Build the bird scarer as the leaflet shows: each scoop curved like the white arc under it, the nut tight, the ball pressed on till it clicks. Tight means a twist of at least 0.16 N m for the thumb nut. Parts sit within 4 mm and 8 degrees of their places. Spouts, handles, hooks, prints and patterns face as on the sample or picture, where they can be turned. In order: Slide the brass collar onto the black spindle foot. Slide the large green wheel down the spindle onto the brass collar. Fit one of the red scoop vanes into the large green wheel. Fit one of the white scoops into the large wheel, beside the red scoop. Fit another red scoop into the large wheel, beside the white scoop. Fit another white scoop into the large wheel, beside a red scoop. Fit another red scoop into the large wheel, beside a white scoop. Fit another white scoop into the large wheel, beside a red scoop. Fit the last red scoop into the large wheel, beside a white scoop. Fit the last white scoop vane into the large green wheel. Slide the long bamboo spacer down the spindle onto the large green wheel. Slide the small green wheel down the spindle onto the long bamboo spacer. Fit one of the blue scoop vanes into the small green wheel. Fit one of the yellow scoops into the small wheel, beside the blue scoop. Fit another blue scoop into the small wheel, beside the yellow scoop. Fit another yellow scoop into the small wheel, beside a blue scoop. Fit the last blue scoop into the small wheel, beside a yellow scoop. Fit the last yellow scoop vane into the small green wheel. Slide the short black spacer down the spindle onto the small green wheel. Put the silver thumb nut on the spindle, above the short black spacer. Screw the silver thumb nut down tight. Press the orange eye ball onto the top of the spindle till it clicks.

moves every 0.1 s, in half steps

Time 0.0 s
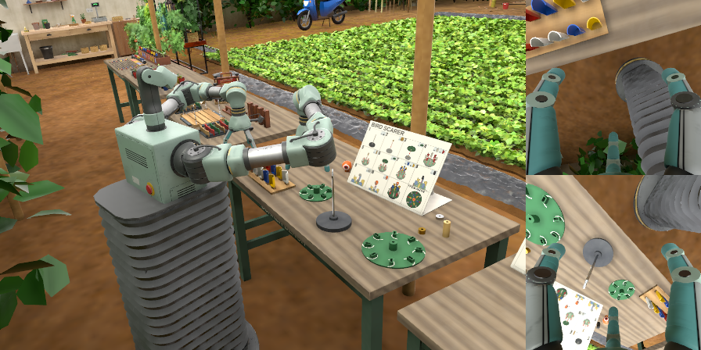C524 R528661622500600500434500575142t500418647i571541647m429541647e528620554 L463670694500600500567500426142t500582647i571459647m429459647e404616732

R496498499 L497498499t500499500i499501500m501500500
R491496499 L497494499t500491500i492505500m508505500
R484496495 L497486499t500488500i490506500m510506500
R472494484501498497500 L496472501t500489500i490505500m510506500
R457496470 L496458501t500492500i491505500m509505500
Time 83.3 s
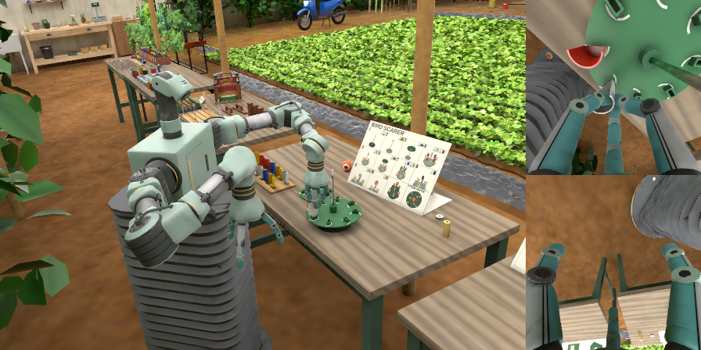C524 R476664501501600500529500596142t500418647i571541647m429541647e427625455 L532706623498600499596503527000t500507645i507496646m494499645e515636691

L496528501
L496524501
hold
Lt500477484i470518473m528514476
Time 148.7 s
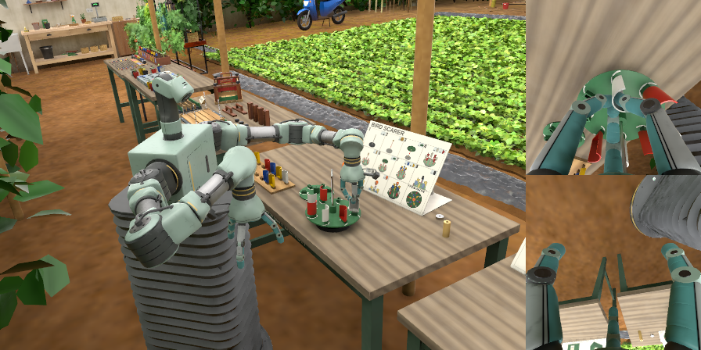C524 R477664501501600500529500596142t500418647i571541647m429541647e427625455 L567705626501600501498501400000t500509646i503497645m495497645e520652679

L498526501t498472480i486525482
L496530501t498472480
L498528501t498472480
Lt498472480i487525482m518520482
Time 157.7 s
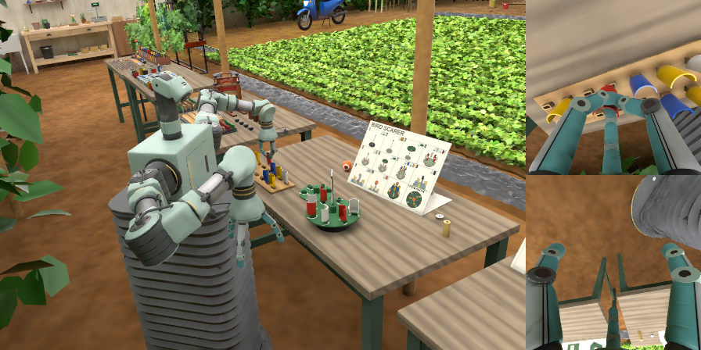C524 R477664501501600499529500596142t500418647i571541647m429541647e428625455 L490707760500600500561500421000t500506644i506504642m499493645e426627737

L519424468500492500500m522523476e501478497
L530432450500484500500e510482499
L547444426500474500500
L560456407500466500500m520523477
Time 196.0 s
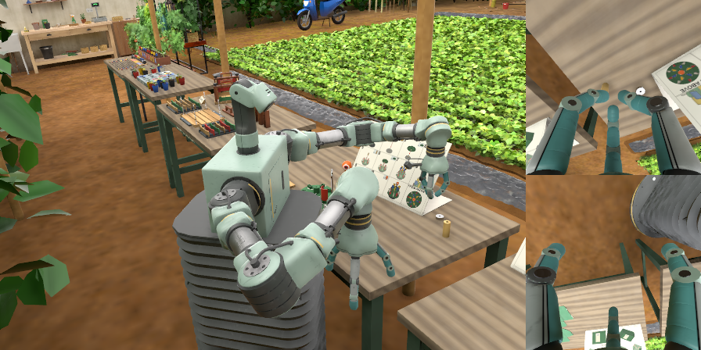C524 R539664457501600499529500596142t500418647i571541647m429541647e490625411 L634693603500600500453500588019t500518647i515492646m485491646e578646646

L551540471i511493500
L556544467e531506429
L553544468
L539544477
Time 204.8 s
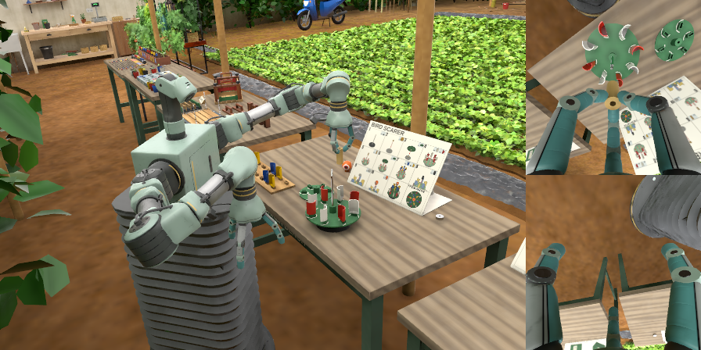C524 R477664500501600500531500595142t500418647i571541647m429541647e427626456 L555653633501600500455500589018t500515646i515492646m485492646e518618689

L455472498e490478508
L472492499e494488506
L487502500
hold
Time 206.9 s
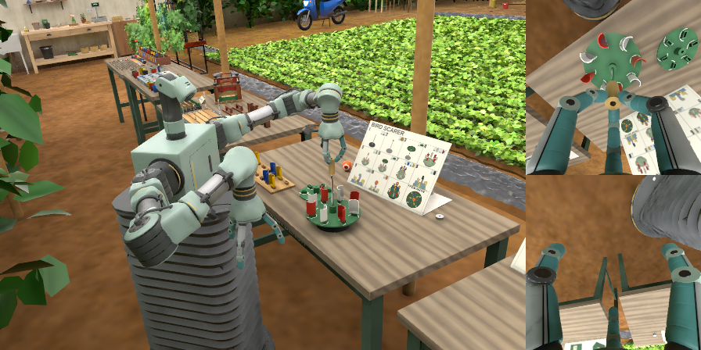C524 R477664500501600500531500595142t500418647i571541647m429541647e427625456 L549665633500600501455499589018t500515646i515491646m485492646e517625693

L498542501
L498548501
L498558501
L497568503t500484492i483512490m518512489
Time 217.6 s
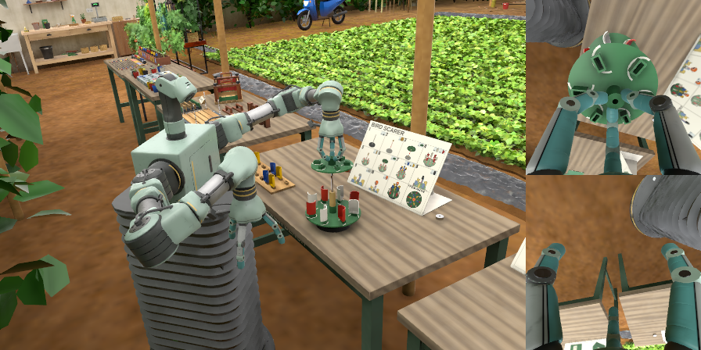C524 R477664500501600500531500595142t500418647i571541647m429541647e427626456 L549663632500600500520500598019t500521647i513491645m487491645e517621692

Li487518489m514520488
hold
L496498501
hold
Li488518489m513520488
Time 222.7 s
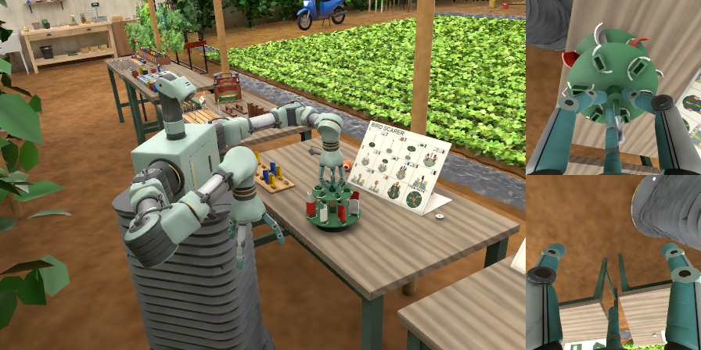C524 R477664500501600500531500595142t500418647i571541647m429541647e427626456 L549689632502600507520493598024t500523647i515489645m486489645e518636692

Lt500503499i503498500m497498500
Lt500505500i507497501m493497501
Lt500503500m493498501
Lt500501500i506499501m494499501
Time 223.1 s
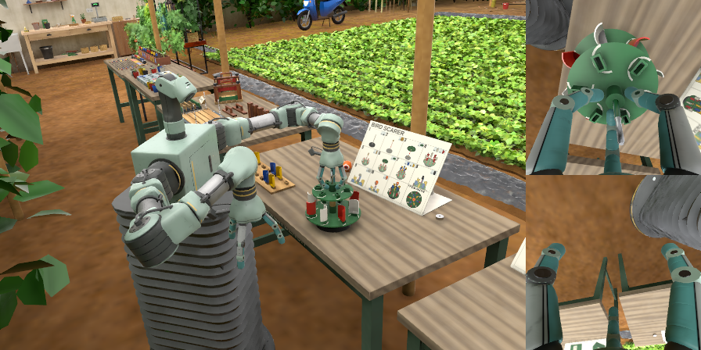C524 R477664500501600500531500595142t500418647i571541647m429541647e427626456 L549690632502600507520493598035t500528647i521486646m480486646e518637692

Lm496500501
L498494501
L497486499
L497470499t500495500i497502500m503502500
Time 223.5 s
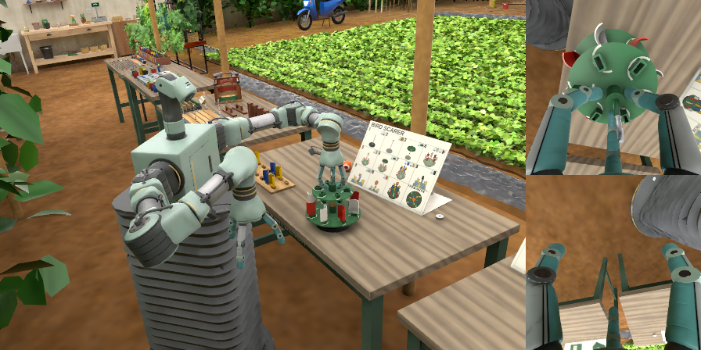C524 R477664500501600500531500595142t500418647i571541647m429541647e427626456 L549689632502600507520493598038t500527647i523487646m477487647e518636692

L495442497t500494500m504503500
L492414501t500494500i496502500m504503500
L484388503t500494500i496502500m504503500
L474376511m504502500
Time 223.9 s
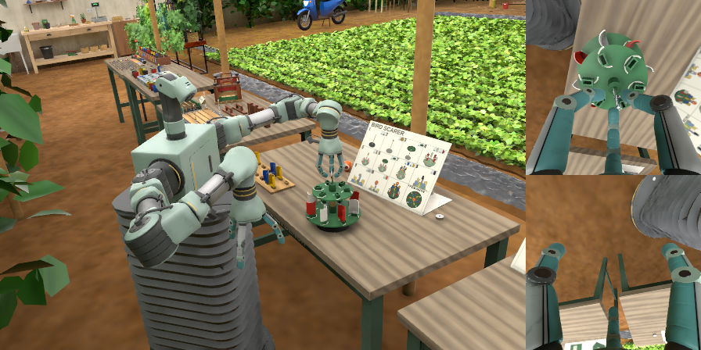C524 R477664500501600500531500595142t500418647i571541647m429541647e427626456 L548675632502600507520493598025t500519647i519489646m482490647e518629691

L459378522i496502500
L447390536t500494498i494504498m507504497
L430412550498502501500t500500499i498501500m501501500
L418434565498504501500t500501500
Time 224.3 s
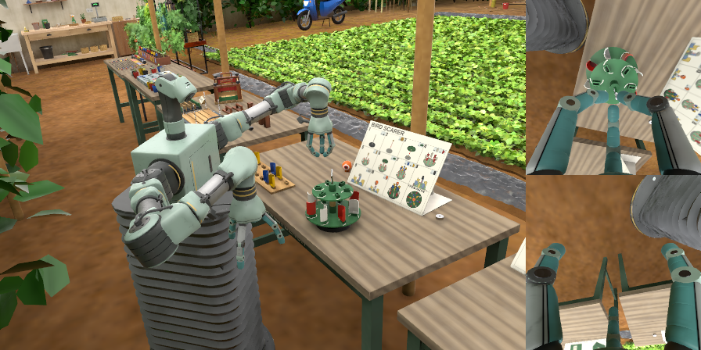C524 R477664500501600500531500595142t500418647i571541647m429541647e427626456 L539657638502600506520494598016t500516646i514492646m486492646e514618696

L405462575
L397482584499504503500
L394504587499504503500m499499500
L398518588499504503500
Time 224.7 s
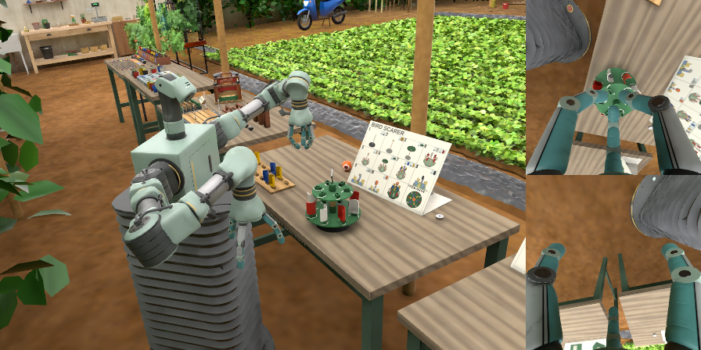C524 R477664500501600500531500595142t500418647i571541647m429541647e427626456 L522655652502600505523495597020t500518646i515491646m485491647e502619710

L405530594501504502500
L413534602501504502500
L423538612501504502500
L429538618498504501500
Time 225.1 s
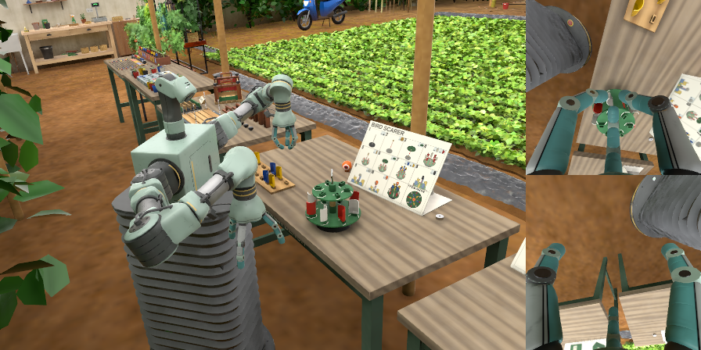C524 R477664501501600500531500595142t500418647i571541647m429541647e427626456 L507661669501600505525495597020t500518646i515491646m484491647e485627725

L432540621498504501500
L435540622498506501500
L437540624e342554545
L440540625501506502500e330524533
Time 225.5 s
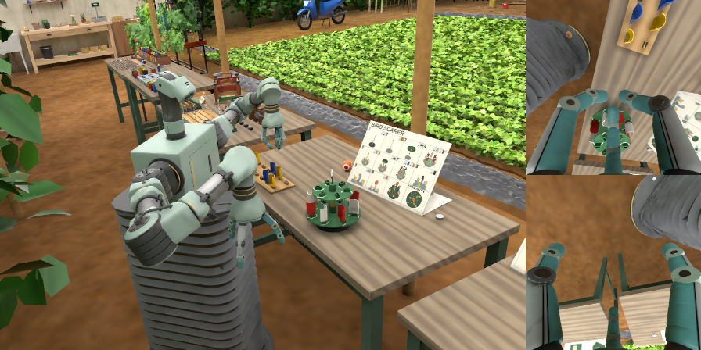C524 R477664501501600500531500595142t500418647i571541647m429541647e427626456 L497668690501600502528497596020t500518646i515491646m484491647e460640736

L440538627e320496521
L440536627501504502500e324480507
L442536626500504500500e340478493
L442536626500504500500e358486485
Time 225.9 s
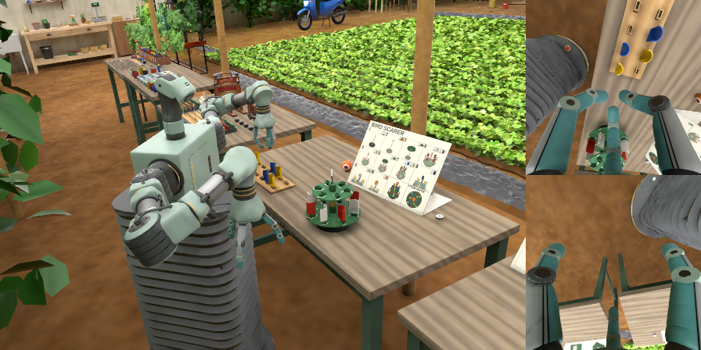C524 R477664501501600500531500595142t500418647i571541647m429541647e427626456 L487675711500600502530498595020t500518646i515491646m484491647e429639738

L444538626500506500500e382494480
L445538627e402498477
L445538627500504500500e419500478
L446538629500504500500e432500480
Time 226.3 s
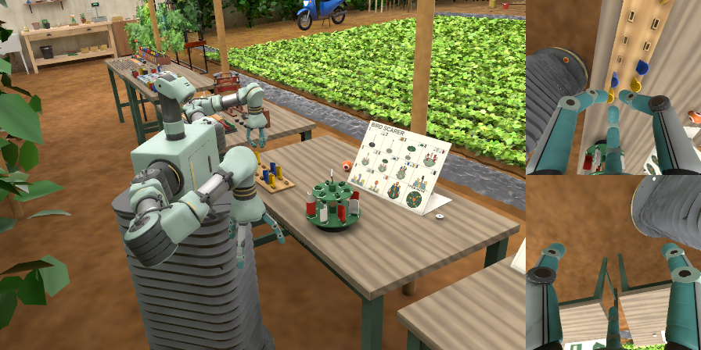C524 R477664501501600500531500595142t500418647i571541647m429541647e427626456 L478682733500600501533499595020t500518646i515491646m484491647e411638734

L445538627500504500500e448500483
L447538627500506500500e463504485
L447538627
L447540629500504500500
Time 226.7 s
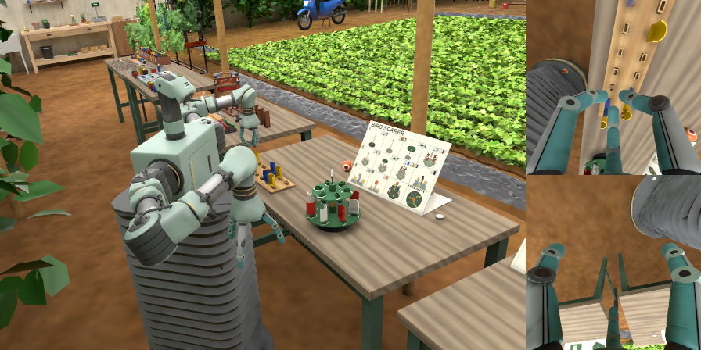C524 R477664501501600500531500595142t500418647i571541647m429541647e427626456 L469689755500600500535500594020t500518646i515491646m484491647e404638731

L449540628500504500500
L449540628500504500500
L451540626500506500500e526510508
L452544623
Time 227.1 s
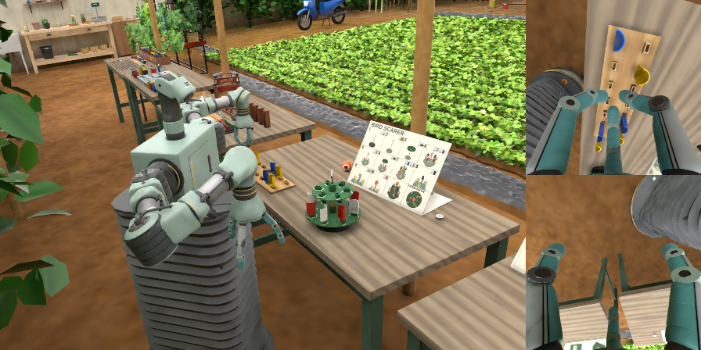C524 R477664501501600500531500595142t500418647i571541647m429541647e427626456 L461696776500600499538501593020t500518646i515491646m484491647e406638732

L456552605502504499500
L467556585
L479552553502502499500
L490540527
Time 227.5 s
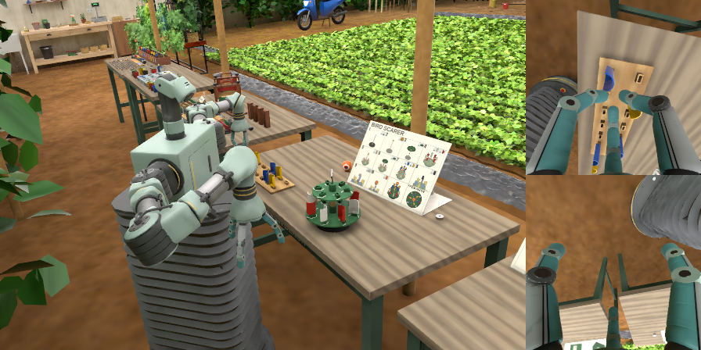C524 R477664501501600499531500595142t500418647i571541647m429541647e427626456 L455705790500600499539501592020t500518646i515491646m484491647e412642734

L496522508
L498508501
hold
hold
hold
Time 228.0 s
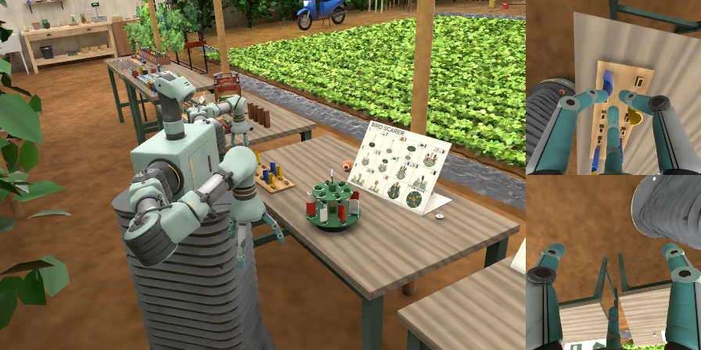C524 R477664501501600499531500595142t500418647i571541647m429541647e427626456 L455708791500600500539500592020t500518646i515491646m484491647e413644734

L496506499
L493516498
L491530499
L493536498t500496500i497502500m503502500
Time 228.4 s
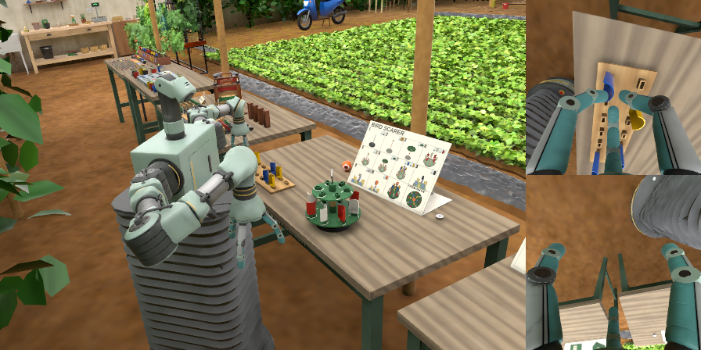C524 R477664501501600499531500595142t500418647i571541647m429541647e427626456 L454711791500600500539500592020t500518647i515491646m484491647e413645734

L496536499t500495500m504502500
L497530499t500495500i497502500m504502500e503528497
Lt500495500i496502500m504503500
Lt500495500i496502500m504503500
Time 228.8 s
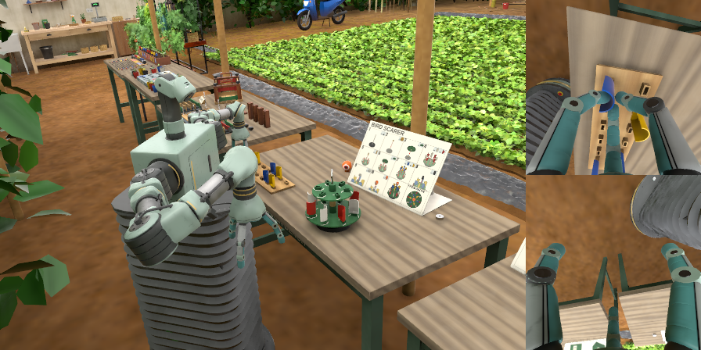C524 R477664501501600499531500595142t500418647i571541647m429541647e427626456 L454716791500600500539500592009t500511647i511493646m489494647e414650734

Lt500495500i496502500m504503500
L497498499t500495500i496503500m505502500
Lt500500499i500501500m505502500
Lt500499499i499501499m502501499
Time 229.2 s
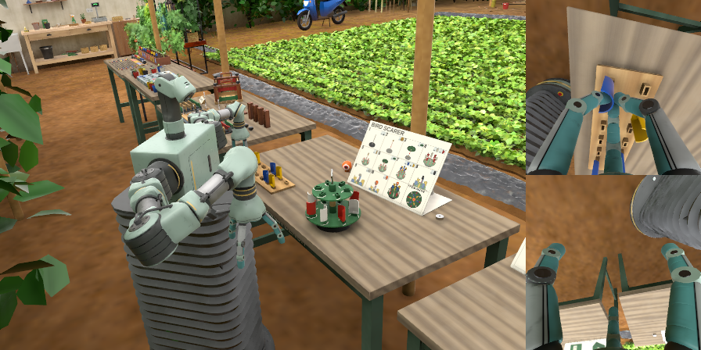C524 R477664501501600499531500595142t500418647i571541647m429541647e427626456 L454716791500600500539500592004t500509647i510494647m492496648e414650734

Lt500491495i489506493m510506493
Lt500483491i480511486m518510486
Lt500479488i474514481m524513481
L497494499t500481488m523513482
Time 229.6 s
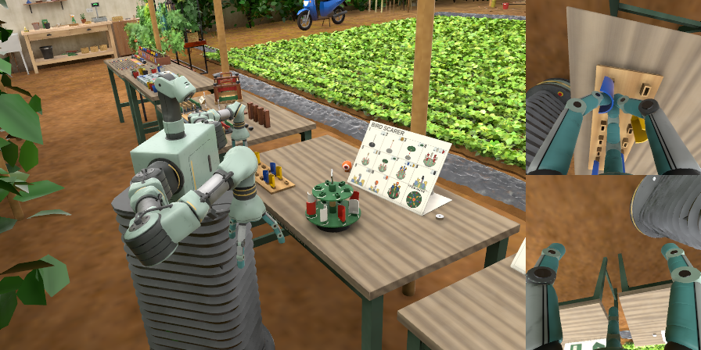C524 R477664501501600499531500595142t500418647i571541647m429541647e427626456 L454716791500600500539500592000t500506645i508495646m494496646e414650734

L497486499i476514482
L497472499t500483489
L499456498
L499442498
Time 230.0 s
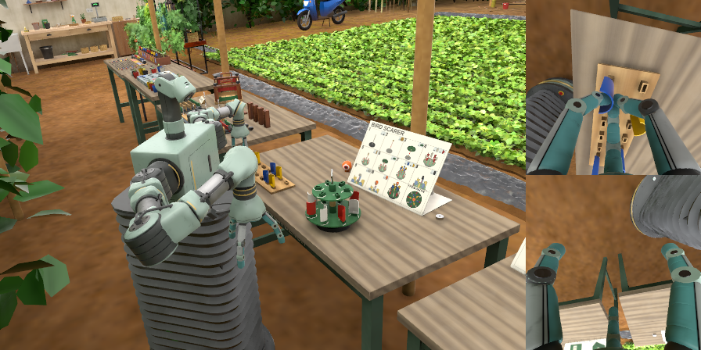C524 R477664501501600499531500595142t500418647i571541647m429541647e427626456 L454712791500600500539500592000t500506645i508495646m494497646e413648734

L503434491
L506434481500504500500
L518438458500516500500
L529446436500528500500
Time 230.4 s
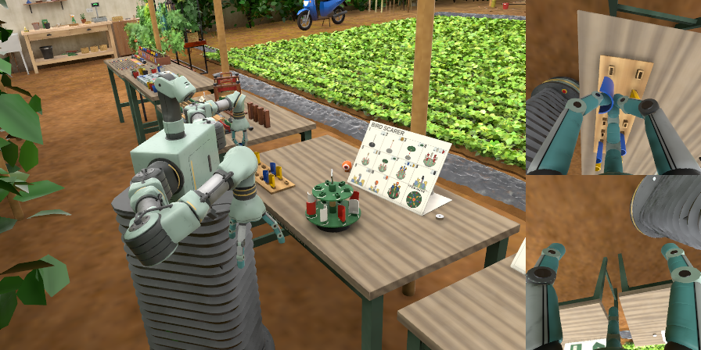C524 R477664501501600499531500595142t500418647i571541647m429541647e427626456 L456702787500600500544500590000t500506645i508495646m494497646e411641734

L541456413500540500500e470478491
L547464400500544500500e472484490
L551470393500548500500e481490494
L553474392500548500500e488490496
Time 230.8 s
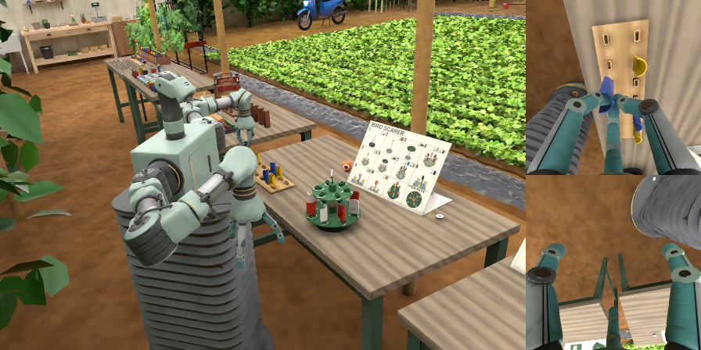C524 R477664501501600499531500595142t500418647i571541647m429541647e427626456 L465696770500600501565500576000t500506645i508495646m494497646e406637732

L552476390498548501500e495490497
L552478390498548501500
L552478390498548501500
L554476390497548499500
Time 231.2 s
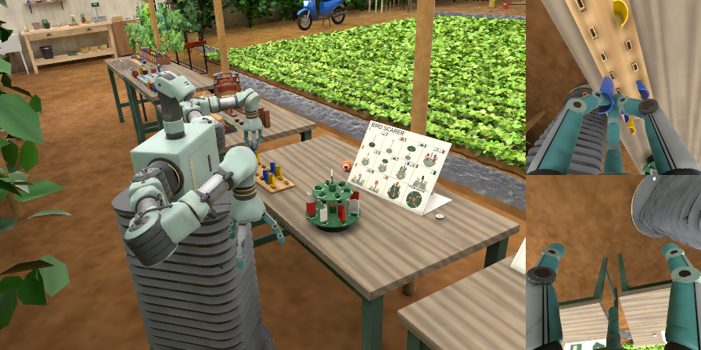C524 R477664501501600499531500595142t500418647i571541647m429541647e427626456 L474692752499600501584500555000t500506645i508495646m494497646e406635732

L555476392497548499500e531494511
L553476392499548498500
L553478392500548500500
L552478390500548500500
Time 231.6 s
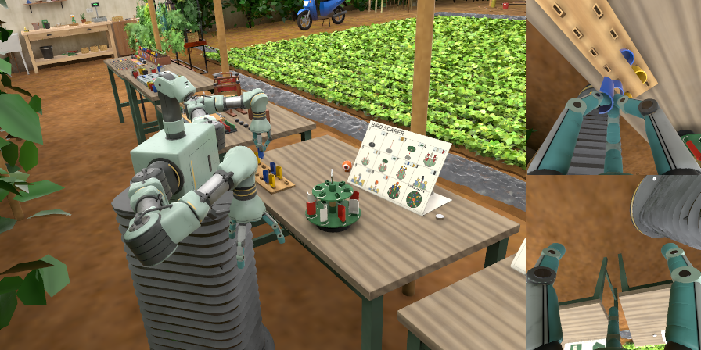C524 R477664501501600499531500595142t500418647i571541647m429541647e427626456 L484689734500600501596500529000t500506645i508495646m494497646e412634734

L552476390498548501500
L553476392498548501500e577498517
L553476392498548501500e587500516
L553478392500548500500i476513482e599502512
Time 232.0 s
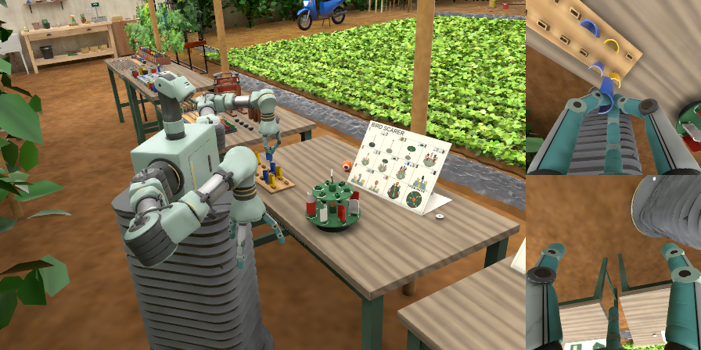C524 R477664501500600499531500595142t500418647i571541647m429541647e427626456 L493685715499600501600501501000t500506645i508495646m494497646e425633737

L553478392499548498500e607500507
L552478390498548501500e617506504
L552474390497548499500
L553476392498548501500
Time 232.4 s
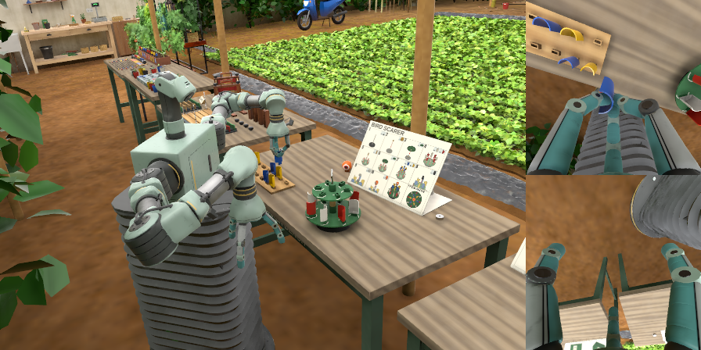C524 R477664501501600499531500595142t500418647i571541647m429541647e427625456 L503682697500600500596500473000t500505645i508494646m494497646e444633738

L553478392500546500500
L553478392500546500500
L552476390499548498500
L552476390497548499500
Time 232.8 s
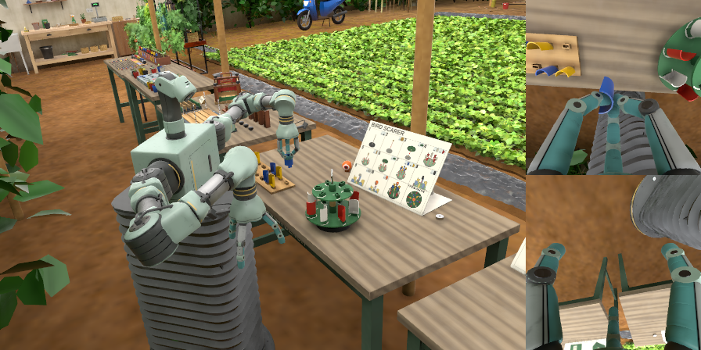C524 R477664501501600499531500595142t500418647i571541647m429541647e427626456 L512678679500600501585500447000t500505645i508494646m494497646e467634734

L552476390498548501500
L553476392500548500500
L553476392500548500500
L553476392500548500500
